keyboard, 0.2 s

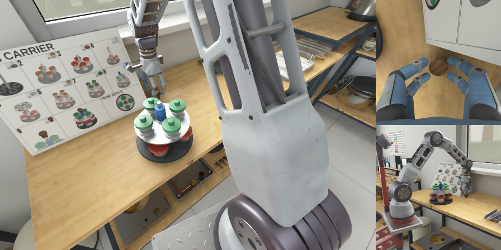R -140 416 580, 0 100 0, -60 0 80, 37, tips 19 -27 146, 18 26 147, -18 27 147, -18 -26 147. Base. Camera 462, 0 74 67, 100 0 0

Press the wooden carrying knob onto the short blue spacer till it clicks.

> f5 x19 thumb 0 7 0 index 0 -7 0 middle 0 -7 0 ring 0 7 0
